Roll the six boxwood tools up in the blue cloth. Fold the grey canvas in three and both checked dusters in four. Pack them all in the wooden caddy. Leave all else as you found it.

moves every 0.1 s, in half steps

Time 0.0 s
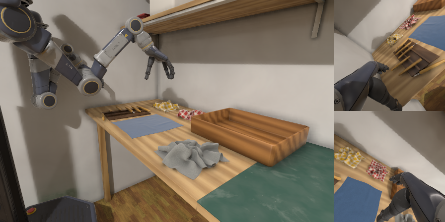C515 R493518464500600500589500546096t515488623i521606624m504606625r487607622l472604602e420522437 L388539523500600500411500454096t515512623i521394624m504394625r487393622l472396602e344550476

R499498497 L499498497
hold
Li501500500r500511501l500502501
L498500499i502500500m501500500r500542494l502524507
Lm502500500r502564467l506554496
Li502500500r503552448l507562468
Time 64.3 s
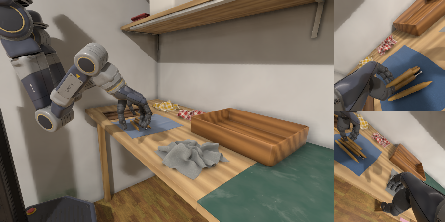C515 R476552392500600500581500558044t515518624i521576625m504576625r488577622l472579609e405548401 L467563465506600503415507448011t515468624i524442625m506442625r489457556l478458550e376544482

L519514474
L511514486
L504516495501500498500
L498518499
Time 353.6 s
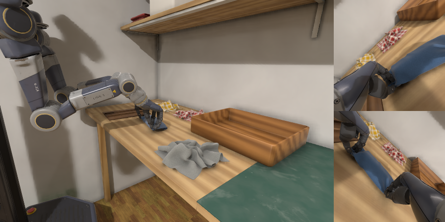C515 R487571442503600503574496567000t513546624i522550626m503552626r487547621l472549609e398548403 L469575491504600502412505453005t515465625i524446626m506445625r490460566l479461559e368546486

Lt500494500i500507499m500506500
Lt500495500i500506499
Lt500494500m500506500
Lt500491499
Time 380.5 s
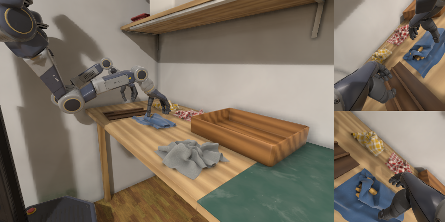C515 R490567477498600499576502564086t515496624i521597625m504598625r487598622l472598606e407538425 L446556514500600500407500464030t515476624i521430626m504431625r488431621l473429610e360548489

R498514499
R498516499
R498516499
R498516499
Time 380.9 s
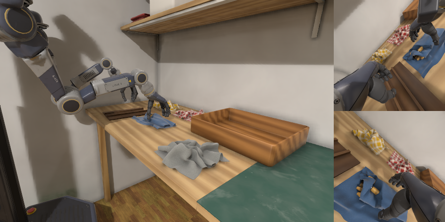C515 R490570477498600499577502564086t515496624i521597625m504598625r487598622l472598606e407539424 L446556514500600500407500464030t515476624i521430626m504431625r488431621l473429610e360548489

R498516499
R498514499
R498512499
R498510499
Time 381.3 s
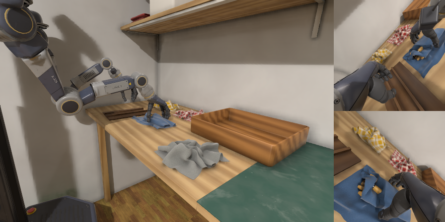C515 R490574477498600499576502564086t515496624i521597625m504598625r487598622l472598606e406539423 L446556514500600500407500464030t515476624i521430626m504431625r488431621l473429610e360548489

R498506499
R499502497
hold
hold
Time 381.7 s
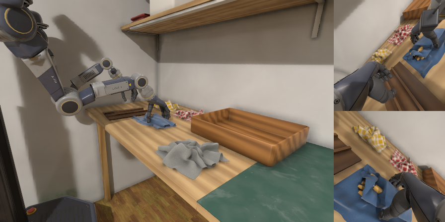C515 R490574477498600499576502564086t515496624i521597625m504598625r487598622l472598606e406539422 L446556514500600500407500464030t515476624i521430626m504431625r488431621l473429610e360548489

hold
hold
hold
hold
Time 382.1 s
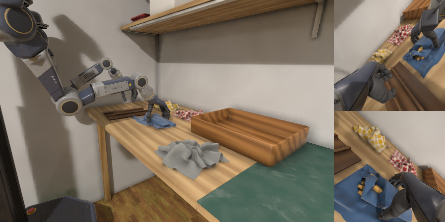C515 R490574477498600499576502564086t515496624i521597625m504598625r487598622l472598606e406539422 L446556514500600500407500464030t515476624i521430626m504431625r488431621l473429610e360548489

hold
R499500497
R499502497501500498500t500504500i500495500m500496500r500497500
Rt500512500i500487500m500488500r500489500l500493503
R500498500t500512500i500487500
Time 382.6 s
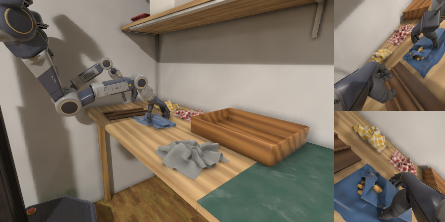C515 R490575477499600499577501564082t515498624i521594625m504596625r487596622l472598606e406540422 L446556514500600500407500464030t515476624i521430626m504431625r488431621l473429610e360548489

R500498500t500511500i500488500m500488500r500489500l501493503
Rt500511500i500495500m500488500r500489500l501489501
Rt500510500i500495500m500495500r500490500l500487501
Rt500503500i500495500m500495500r500495499
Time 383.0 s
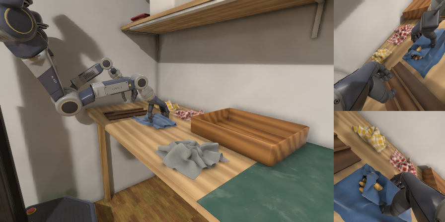C515 R490575477499600499576501564055t515511625i521581625m504581626r487581622l473582609e406540422 L446556514500600500407500464030t515476624i521430626m504431625r488431621l473429610e360548489

Rt500501500i500498500m500498499r500494499l500495500
Rt500506499i500496499m500497499l500497500
Rt501512499i500494499m500496499
hold
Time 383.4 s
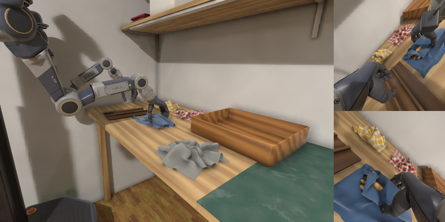C515 R490575477499600499576501564054t515510624i521579625m504579625r487577621l473577609e406540422 L446556514500600500407500464030t515476624i521430626m504431625r488431621l473429610e360548489

Rt500513499i499493500r500496500l500498500
R500500500m500496500r500498500
Rl500498500
R500500500t500513499i500493499
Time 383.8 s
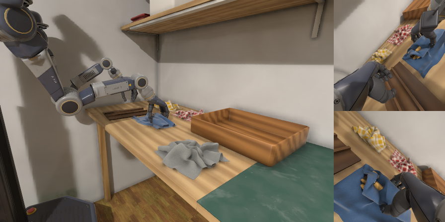C515 R490575477499600499576501564051t515512624i521578625m504578626r487576622l472575609e406539422 L446556514500600500407500464030t515476624i521430626m504431625r488431621l473429610e360548489

Ri500492499m500496499l500499500
R500500500l500499500
R502500501
hold
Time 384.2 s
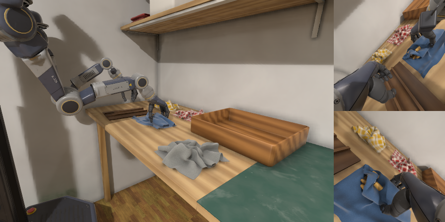C515 R491575477499600499577501564051t515512624i521578625m504578625r487576622l472574609e406539423 L446556514500600500407500464030t515476624i521430626m504431625r488431621l473429610e360548489

hold
R500500500
hold
R502500501
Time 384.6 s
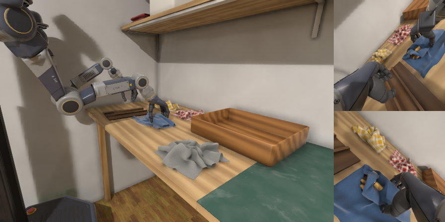C515 R491575478499600499577501564051t515512624i521578625m504578625r487576622l472574609e407539423 L446556514500600500407500464030t515476624i521430626m504431625r488431621l473429610e360548489

hold
hold
hold
hold
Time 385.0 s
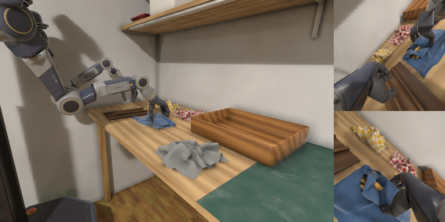C515 R491575478499600499576501564051t515512624i521578625m504578625r487576622l472574609e407539423 L446556514500600500407500464030t515476624i521430626m504431625r488431621l473429610e360548489

hold
hold
hold
hold
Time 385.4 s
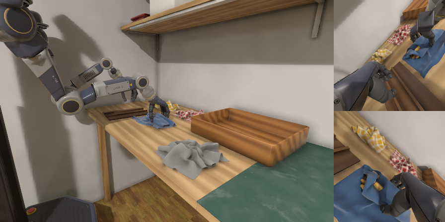C515 R491575478499600499577501564051t515512624i521578625m504578625r487576622l472574609e407539423 L446556514500600500407500464030t515476624i521430626m504431625r488431621l473429610e360548489

hold
hold
hold
hold
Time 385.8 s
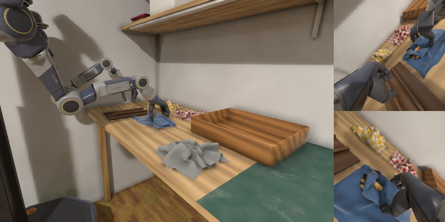C515 R491575478499600499577501564051t515512624i521578625m504578625r487576622l472574609e407539423 L446556514500600500407500464030t515476624i521430626m504431625r488431621l473429610e360548489

hold
hold
hold
hold
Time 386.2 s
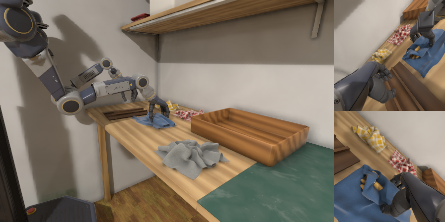C515 R491575478499600499577501564051t515512624i521578625m504578625r487576622l472574609e407539423 L446556514500600500407500464030t515476624i521430626m504431625r488431621l473429610e360548489

hold
hold
hold
R500500500t501516498i500492499m500495499
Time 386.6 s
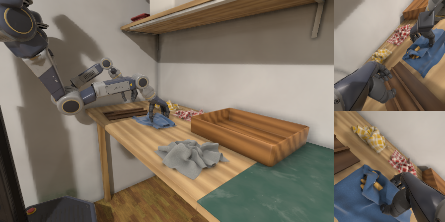C515 R491575478499600499577501564051t515512624i521578625m504578625r487576622l472574609e407539423 L446556514500600500407500464030t515476624i521430626m504431625r488431621l473429610e360548489

R502500501t501519498i500490499m500494499r501498500
hold
R502500501t501520498l500499500
Rt501520497i500489498
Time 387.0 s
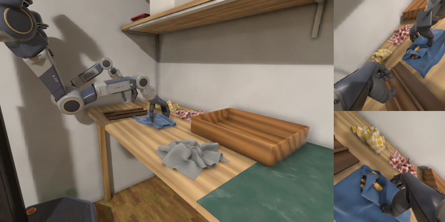C515 R492574478499600499576501564050t516512625i521578625m504578625r488575622l472573609e407538424 L446556514500600500407500464030t515476624i521430626m504431625r488431621l473429610e360548489

Rr500498500
R500502500
R502502501
hold
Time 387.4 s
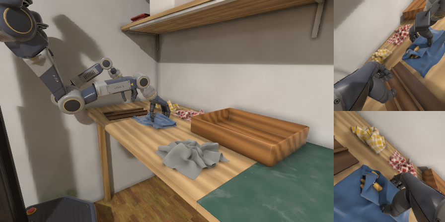C515 R492574479499600499577501564050t516513624i521577625m504577625r488575622l472573609e408538424 L446556514500600500407500464030t515476624i521430626m504431625r488431621l473429610e360548489

hold
hold
hold
hold
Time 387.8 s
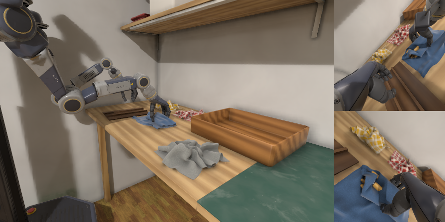C515 R492574479499600499577501564050t516513624i521578625m504577625r488575622l472573609e408538424 L446556514500600500407500464030t515476624i521430626m504431625r488431621l473429610e360548489

hold
hold
hold
hold
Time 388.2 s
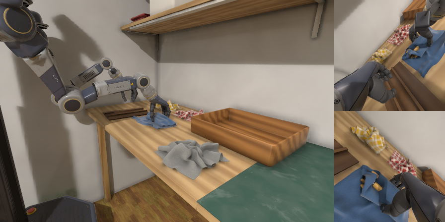C515 R492574479499600499577501564050t516513624i521578625m504577625r488575622l472573609e408538424 L446556514500600500407500464030t515476624i521430626m504431625r488431621l473429610e360548489

hold
hold
hold
hold
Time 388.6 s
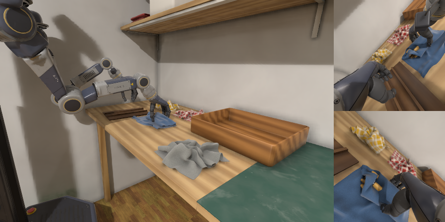C515 R492574479499600499577501564050t516513624i521578625m504577625r488575622l472573609e408538424 L446556514500600500407500464030t515476624i521430626m504431625r488431621l473429610e360548489

hold
hold
hold
hold
hold
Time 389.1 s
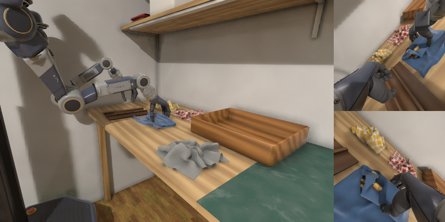C515 R492574479499600499577501564050t516513624i521578625m504577625r488575622l472573609e408538424 L446556514500600500407500464030t515476624i521430626m504431625r488431621l473429610e360548489

hold
hold
hold
hold
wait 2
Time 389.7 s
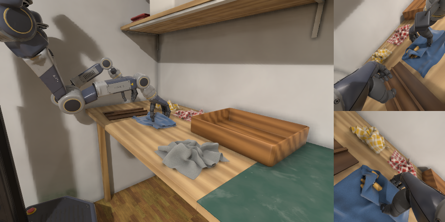C515 R492574479499600499577501564050t516513624i521578625m504577625r488575622l472573609e408538424 L446556514500600500407500464030t515476624i521430626m504431625r488431621l473429610e360548489

hold
hold
hold
hold
hold
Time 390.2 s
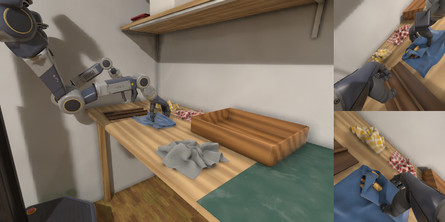C515 R492574479499600499577501564050t516513624i521578625m504577625r488575622l472573609e408538424 L446556514500600500407500464030t515476624i521430626m504431625r488431621l473429610e360548489

hold
hold
hold
hold
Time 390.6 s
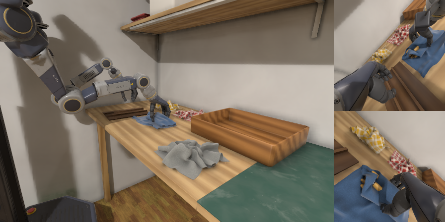C515 R492574479499600499577501564050t516513624i521578625m504577625r488575622l472573609e408538424 L446556514500600500407500464030t515476624i521430626m504431625r488431621l473429610e360548489

hold
hold
hold
hold
hold
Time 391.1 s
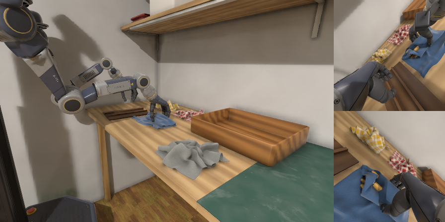C515 R492574479499600499577501564050t516513624i521578625m504577625r488575622l472573609e408538424 L446556514500600500407500464030t515476624i521430626m504431625r488431621l473429610e360548489

hold
hold
hold
hold
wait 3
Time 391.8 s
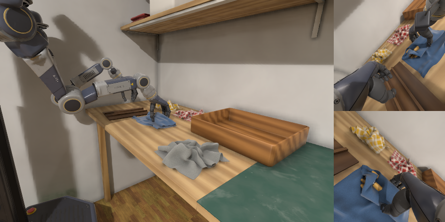C515 R492574479499600499577501564050t516513624i521578625m504577625r488575622l472573609e408538424 L446556514500600500407500464030t515476624i521430626m504431625r488431621l473429610e360548489

hold
hold
hold
hold
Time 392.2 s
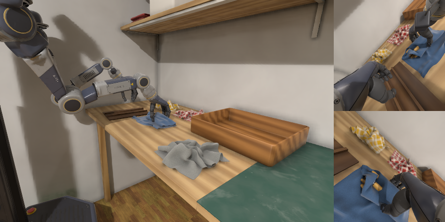C515 R492574479499600499577501564050t516513624i521578625m504577625r488575622l472573609e408538424 L446556514500600500407500464030t515476624i521430626m504431625r488431621l473429610e360548489

hold
hold
hold
hold
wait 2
